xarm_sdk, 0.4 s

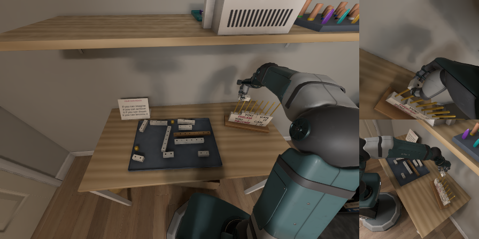R 683 124 1002, 4 2 -100, 99 16 4, 19, tips 15 28 124, 24 62 125, 6 63 125. Base. Head 26 49. Camera 11 207 1437, 60 28 -75, 43 -90 0
arm.set_servo_cartesian([683.2, 123.6, 1001.6, 177.8, -0.6, 99.1])
arm.set_gripper_position(171)
arm.move_thumb(14.5, 28.1, 124.3)
arm.move_index(23.8, 61.6, 125.5)
arm.move_middle(6.1, 63.4, 124.9)
base.move(0.0, 0.0, 0.0)
head.move(25.5, 48.6)

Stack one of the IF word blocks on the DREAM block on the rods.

arm.set_servo_cartesian([683.5, 123.6, 980.5, 177.5, 0.4, 100.1])
arm.set_gripper_position(42)
arm.move_thumb(15.5, 37.1, 122.3)
arm.move_index(22.8, 55.6, 123.5)
arm.move_middle(6.1, 60.4, 123.9)
base.move(0.1, 0.0, 0.0)
